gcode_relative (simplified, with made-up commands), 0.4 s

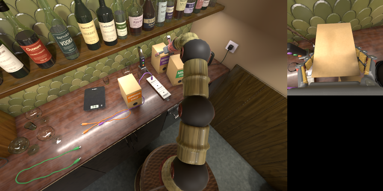R 913 -273 170, 64 7 -76, 12 -99 0, 113. Base. Camera 54 162 921, 53 -16 -83, -29 -96 0

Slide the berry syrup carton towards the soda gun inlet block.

G91 G1 X-1.0 Y9.8 Z-0.3 A-0.1 B-0.3 C-4.4 S107.0
